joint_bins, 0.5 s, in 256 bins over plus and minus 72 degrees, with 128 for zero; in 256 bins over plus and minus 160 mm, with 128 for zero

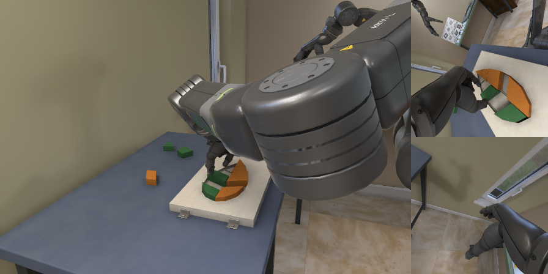R joints 121 110 -109 134 -112 74 -143, 313 -429 1069, 0 0 -100, 98 -17 0, 96, tips 15 -12 123, 21 106 124, 4 106 125, -13 107 122, -28 104 102. L joints 42 64 -58 110 102 -55 -82, 379 202 911, 29 -13 -95, 26 96 -5, 21, tips 15 -22 125, 15 -72 126, 6 -43 74, -10 -40 66, -22 -39 60. Torso joints 362. Camera 84 748 1201, 49 -81 -33, -86 -51 -3

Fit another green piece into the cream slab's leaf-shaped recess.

128 128 128 128 128 128 128 255 128 128 128 128 128 128 128 128 128 128 128 128 128 128 128 134 120 123 130 112 127 171 39 128 124 128 128 133 128 128 128 128 128 128 128 129 128 128 128
